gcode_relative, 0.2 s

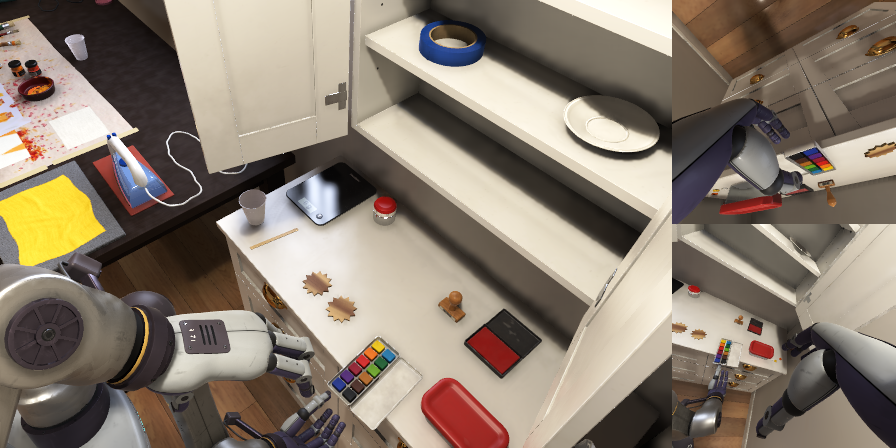R 334 -205 530, 0 0 -100, 99 -14 0, 106, tips 16 -12 136, 28 115 137, 6 116 138, -18 116 134. L 487 -101 28, 95 31 -3, -4 21 98, 56, tips 17 -15 137, 26 -87 138, 6 -88 138, -15 -88 134. Camera 317 -455 1043, 31 58 -75, 88 -47 0

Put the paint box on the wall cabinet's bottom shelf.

T2 G91 G1 X3.5 Y2.7 Z-10.5 A7.0 B1.2 C-7.5 S56.3
